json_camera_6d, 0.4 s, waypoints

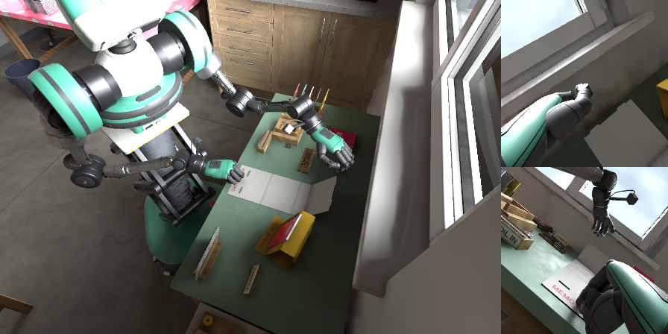R -38 43 1021, 58 55 60, 80 -26 -53, 0, tips 21 44 80, 18 42 122, 6 44 75, -10 40 66, -22 39 60. L 254 8 892, 17 84 52, -76 -23 61, 0, tips 55 -91 68, 23 -73 101, 5 -76 107, -13 -70 102, -31 -62 88. Base. Camera 843, -2 -62 -79
{"right": {"position": [-0.038, 0.043, 1.021], "rotation": [0.139, -0.790, 0.597, 0.804, -0.263, -0.534], "gripper": 0.000, "thumb": [0.021, 0.044, 0.080], "index": [0.018, 0.042, 0.122], "middle": [0.006, 0.044, 0.075], "ring": [-0.010, 0.040, 0.066], "little": [-0.022, 0.039, 0.060]}, "left": {"position": [0.254, 0.008, 0.892], "rotation": [-0.627, 0.498, -0.600, -0.761, -0.228, 0.607], "gripper": 0.000, "thumb": [0.055, -0.091, 0.068], "index": [0.023, -0.073, 0.101], "middle": [0.005, -0.076, 0.107], "ring": [-0.013, -0.070, 0.102], "little": [-0.031, -0.062, 0.088]}, "base": [0.000, 0.000, 0.000]}

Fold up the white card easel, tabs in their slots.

{"right": {"position": [-0.039, 0.051, 1.027], "rotation": [0.141, -0.786, 0.602, 0.813, -0.255, -0.523], "gripper": 0.000, "thumb": [0.021, 0.044, 0.081], "index": [0.019, 0.036, 0.118], "middle": [0.007, 0.044, 0.075], "ring": [-0.010, 0.040, 0.066], "little": [-0.022, 0.039, 0.060]}, "left": {"position": [0.255, 0.009, 0.892], "rotation": [-0.627, 0.499, -0.599, -0.762, -0.230, 0.606], "gripper": 0.078, "thumb": [0.032, 0.000, 0.125], "index": [0.024, -0.104, 0.125], "middle": [0.006, -0.102, 0.125], "ring": [-0.010, -0.041, 0.071], "little": [-0.023, -0.041, 0.066]}, "base": [0.000, 0.000, 0.000]}
